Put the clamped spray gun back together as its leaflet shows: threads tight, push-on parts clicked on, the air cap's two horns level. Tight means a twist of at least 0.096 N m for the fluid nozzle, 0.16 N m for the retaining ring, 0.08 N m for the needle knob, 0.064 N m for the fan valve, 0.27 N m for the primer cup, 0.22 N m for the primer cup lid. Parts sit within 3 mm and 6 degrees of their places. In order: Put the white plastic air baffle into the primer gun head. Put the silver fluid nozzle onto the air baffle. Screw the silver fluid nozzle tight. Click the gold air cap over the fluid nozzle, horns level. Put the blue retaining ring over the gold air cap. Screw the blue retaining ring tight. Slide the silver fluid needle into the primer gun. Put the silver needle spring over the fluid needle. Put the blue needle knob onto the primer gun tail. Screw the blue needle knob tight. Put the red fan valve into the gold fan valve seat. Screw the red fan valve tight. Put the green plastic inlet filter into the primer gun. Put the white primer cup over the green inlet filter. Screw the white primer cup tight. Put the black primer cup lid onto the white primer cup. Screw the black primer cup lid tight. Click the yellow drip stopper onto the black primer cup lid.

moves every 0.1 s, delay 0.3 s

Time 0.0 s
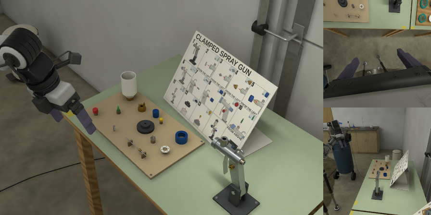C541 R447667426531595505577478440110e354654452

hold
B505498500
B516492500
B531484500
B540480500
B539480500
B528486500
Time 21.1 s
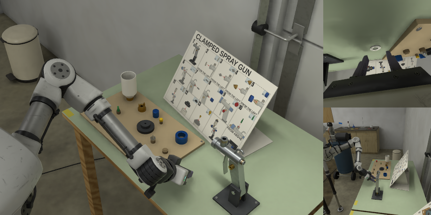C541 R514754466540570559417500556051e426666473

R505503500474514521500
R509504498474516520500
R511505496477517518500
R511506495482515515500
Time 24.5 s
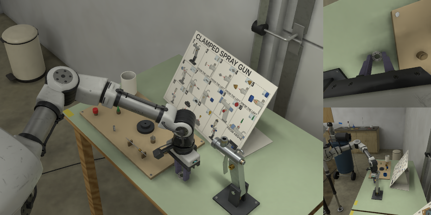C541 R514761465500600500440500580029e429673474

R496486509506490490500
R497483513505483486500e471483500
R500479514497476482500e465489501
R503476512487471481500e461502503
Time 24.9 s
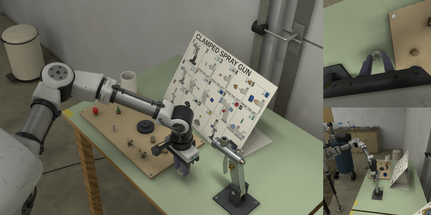C541 R513756466504600504437499578029e426670474

R507475509474468482500
R511474506463469484500
R513474503456473487500
R514475500452478490500
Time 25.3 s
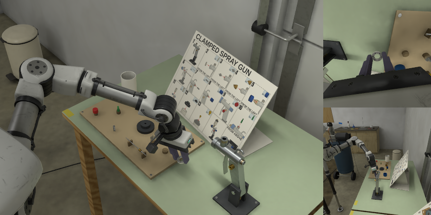C541 R514747471526597502417521551029e413666475

R515475498449482492500e500555502
R516475496447486492500e507556499
R517475496447489492500
R517475495448492491500e517569489
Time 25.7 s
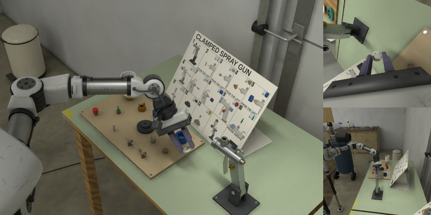C541 R519737472547579461413549495029e403684477

R515478496454494491500e519575482
R513481496461496492500e521569478
R511486495472498494500e519552479
R510490493481499496500e515536483
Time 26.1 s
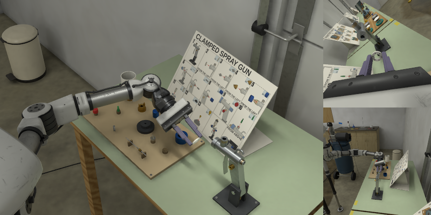C541 R525726471561532428422537450029e407707476

R509493491491499498500e509520490
R507495491e504508496
R505497492500500499500e502501499
R503499496
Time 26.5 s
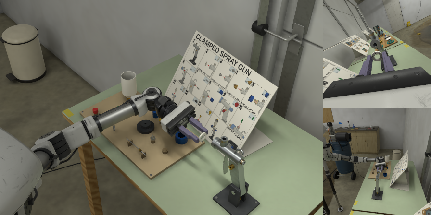C541 R530720469565501424426522437029e414729468

hold
hold
hold
hold
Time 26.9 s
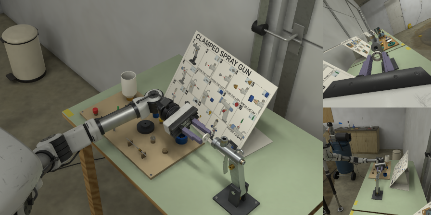C541 R531719466565500424426522436029e415730467

hold
R500499499
R501498498
R502497497
R503496497500501500500
R503496496
R503496496
R502496496
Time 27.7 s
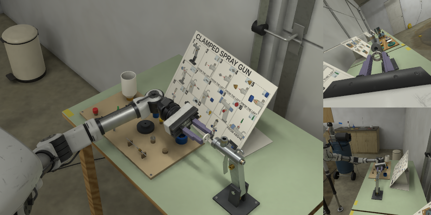C541 R532719466565500424426522437029e415730467

R503496496
R503497496
R503498496500501500500
R503498496
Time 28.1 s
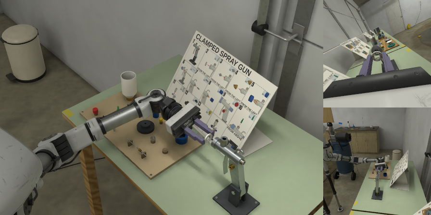C541 R533717464564500423425522437029e416730467

R504498496
R504499495
R504499495
R504500495
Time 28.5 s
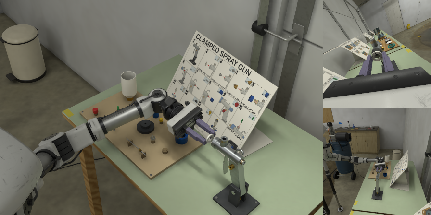C541 R534716462564500423425522438029e417730467

R504500495
R504500496
R503500496
R503499496
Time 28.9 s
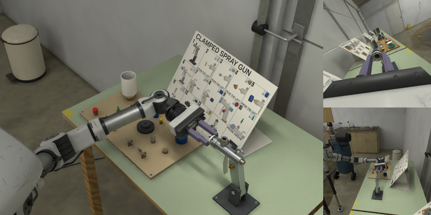C541 R536716461564500423425522438029e418730467

R503499496
R504499495
hold
R505499494
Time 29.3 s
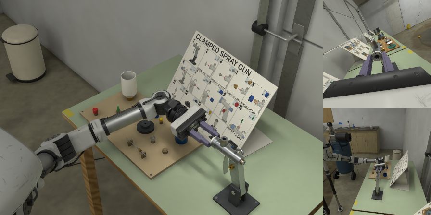C541 R537716460564500423425522438029e418730467

R505499493
R506499492
R507499491
hold
R500500499500500500500
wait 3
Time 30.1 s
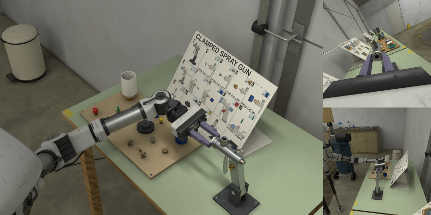C541 R537716459564500423425522438029e418730467

hold
hold
R500500500
hold
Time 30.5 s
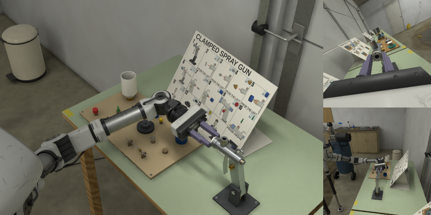C541 R537716459564500423425522438029e418730466

R499500502
R498500502
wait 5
R500500500
hold
hold
hold
R499500501500500500517
hold
hold
hold
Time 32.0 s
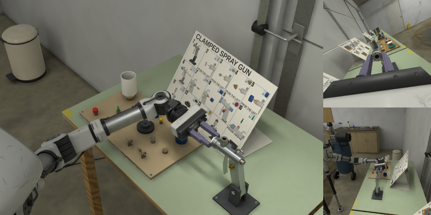C541 R537716459564500423425522438029e419730466

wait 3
R498500502
R498500503
R498499503
hold
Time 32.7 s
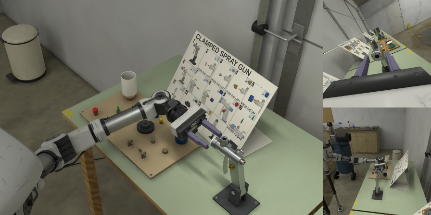C541 R537716460564500423425522438046e418730466

hold
hold
R497501504
R492501509502500501500
R487503515508498505500
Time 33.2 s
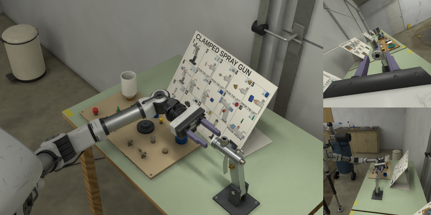C541 R536716461564500423425522438046e418730467

R484505517516496510497
R480508521524492517500e470460518
R477511525530489523500e464445520
R474513529534485528500e461432518
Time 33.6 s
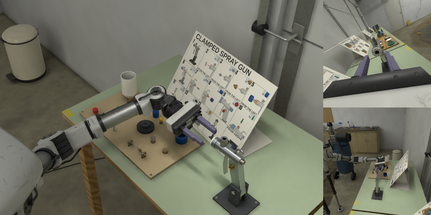C541 R532717465565508425425523438046e416728468

R471514531535481531500e465424513
R468514534533476532500e471416507
R464514535529472531496e481416500
R461516536524470530500e493424495
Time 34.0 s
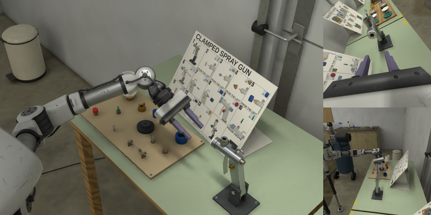C541 R523722475565557449428526436043e403709475

R458517536519469529500e504434492
R457520534511471527500
R458522530503476524500
R463525523494485521500
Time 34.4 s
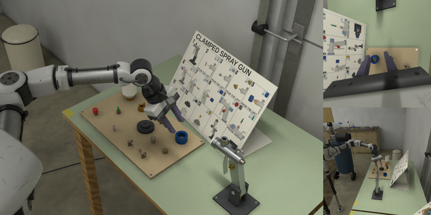C541 R509728489542591500444526421039e394677476

R471526516488492517500
R482526509489497512500e515511504
R490524504492500507500
R497519501
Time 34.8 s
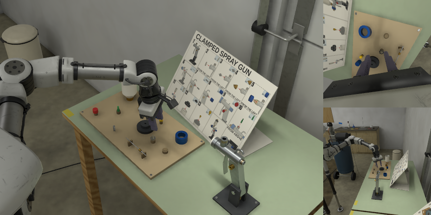C541 R493737500509599509462512408039e399666474

R499515500
R500509500
R500504500
R500501500
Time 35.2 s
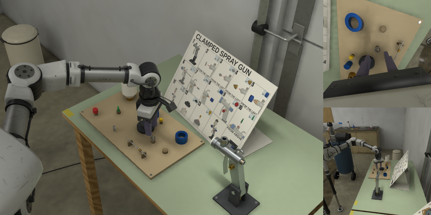C541 R489746502501600500463500407039e403671476

hold
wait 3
R501503499500498500500
R502506498500497500500
R503513497500496500500
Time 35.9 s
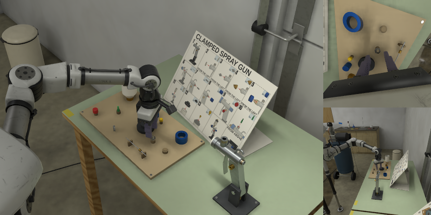C541 R489747502501600500463500407039e403673476

R503516497500497500500
R502516498
R500511499
R499506500
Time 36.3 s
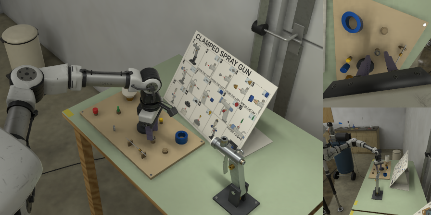C541 R490751501501600500466500406039e404674476

hold
hold
R500500500500500500473
hold
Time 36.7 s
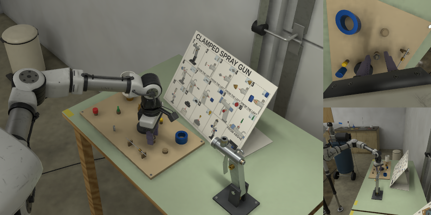C541 R490755501501600500467500406039e405676477

hold
hold
hold
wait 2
R500501500500500500494
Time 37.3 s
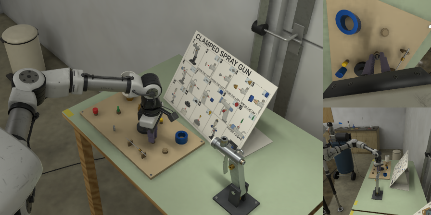C541 R490755501501600500467500406017e405677477

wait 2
R500494500e503494500
R501487500500499500500e501491499
R505479498502498498500e498487498
R509475494503497494500e492487497
R519470486501495487500e486490497
R528469478495493480500e480501498
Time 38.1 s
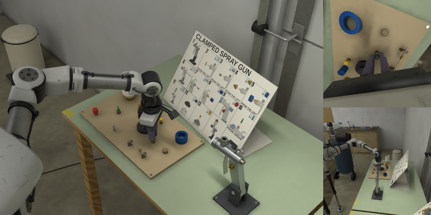C541 R490752501501600500468500405016e405675476

R535469471483493474500e480520501
R538471466471496471500e483541503
R537473465460498471500
R535475465454500472500
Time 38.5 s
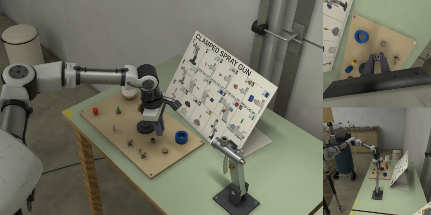C541 R499740494520598499476504403016e400671475

R533476466450502473500
R531478468450503474500e522575492
R529480472453503478500
R526482476459502482500
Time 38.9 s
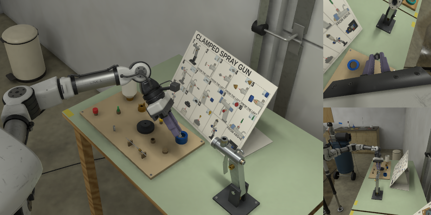C541 R513729480554570453472461412016e396692476

R524485478469501487500
R523489482479500491500
R519492486489500496500
R514496490495500498500
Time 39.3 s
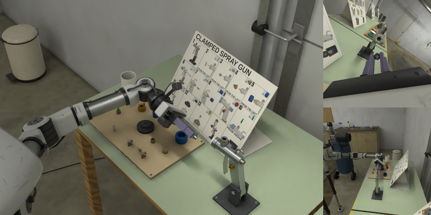C541 R524721469564514424454428448016e406718472

R508498494
hold
R501499499
hold
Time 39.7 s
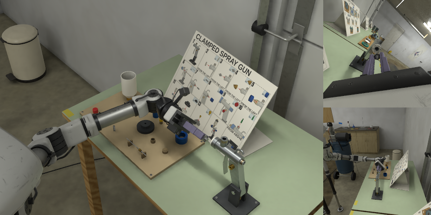C541 R531718464564500423450424459016e412726469

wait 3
R501500500
R502499499
R504498499
R504497499
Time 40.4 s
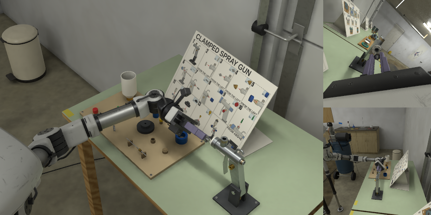C541 R531717464564500423450424459016e413726469

R504497499
R504498499
R505498498
R505499497
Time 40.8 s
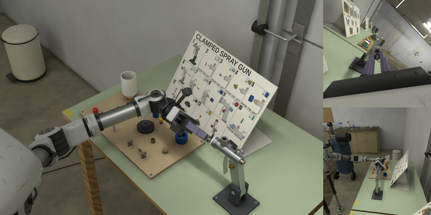C541 R532717463564500423450424459016e414725469

R504499496
R503500496
R503500496e501496502
R504500496e501496502
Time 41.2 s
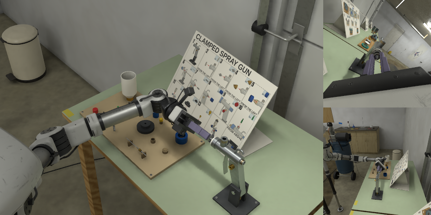C541 R534716463564500423450424459016e415725469

R503500496e502498501
R503500496e502502499
hold
R503500497
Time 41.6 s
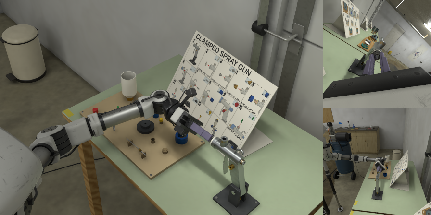C541 R535716461564500423450424459016e415724470

hold
hold
R502500497515500484500e506512494
R502500498529500467500
R501500498537500457500
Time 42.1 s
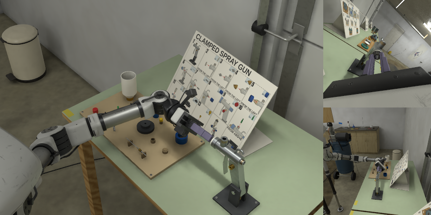C541 R536716461564500423450424459016e416724470

R501500499538500455500
R501500499538500455500
R501500499538500455500
R501500498538500456500e509512492
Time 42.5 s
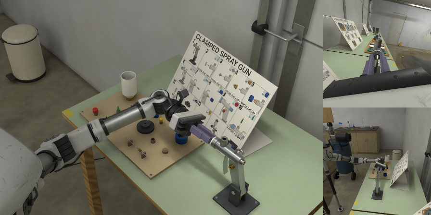C541 R536716461564500423427471439016e418730466

R501500498538500456500
R500501498539500456500
R500501499539500455500e509510492
R500501498539501455500
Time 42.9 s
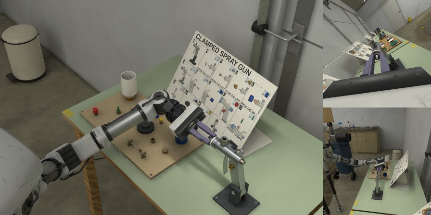C541 R536716461564500423433548444016e422737462

R500501498538501456500
R500501498538500456500e508507493
R500501498538500456500
R500501498539500456500
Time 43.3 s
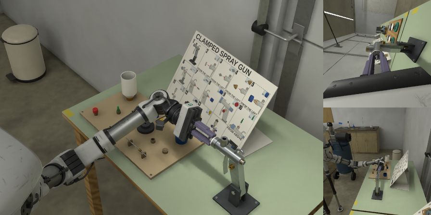C541 R536716461564500423480597484016e425741459

R500501498539501456500
R500501498539501456500e507505495
R500501498538500456500
R500501498538500456500
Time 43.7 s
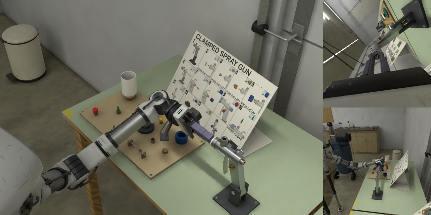C541 R536716461564500424539586533016e428743456

R500501498539500456500e506503495
R500501498539500456500
R500501498539500456500
R500501498538501456500
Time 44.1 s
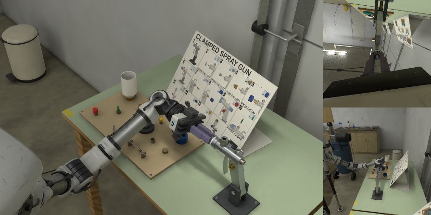C541 R536716461564500423575523562016e431746454

R500501498538501456500e505503496
R500501498538500455500
R500501498539500455514
R500501498539500456500e504502496
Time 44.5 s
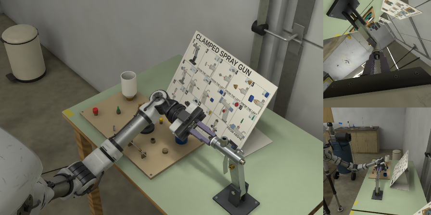C541 R536716461564500423565447554016e433747451

R500501498536500459500
R500501499523500473500
R500501500507500491500
R500500501487500515500
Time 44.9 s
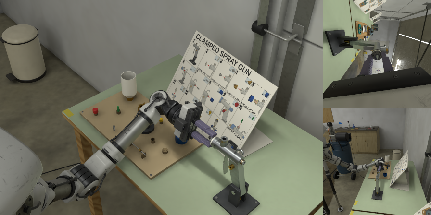C541 R536716460564500423516402513030e435748450

R500500501472500532500
R499500501464501542500e494497506
R499500501462501544500
R499499501462500545500
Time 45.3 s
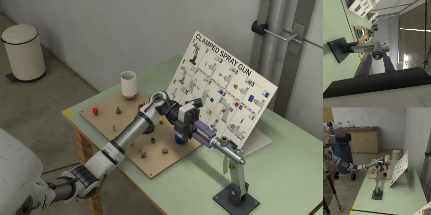C541 R536716460564500423513401511030e435748449

R500499500462500545500
R500500500462500544500e493496506
R500501500462500544500
R500500500462500545500
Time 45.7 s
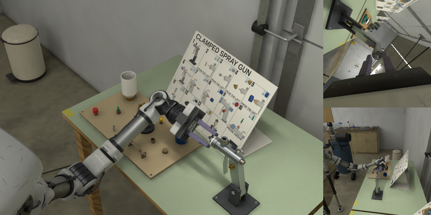C541 R536716461564500423563443553030e434747451

R500499500462500545500
R500500500462500544500e494495506
R500500500462500544500
R500500500462500544500
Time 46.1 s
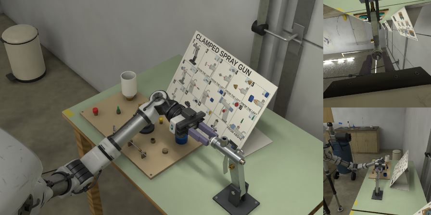C541 R536716461564500423575520563030e431746453

R500500500462500544500e493494507
R500500501462500544500
R500500501462500544500
R500500500462500544500e492493507
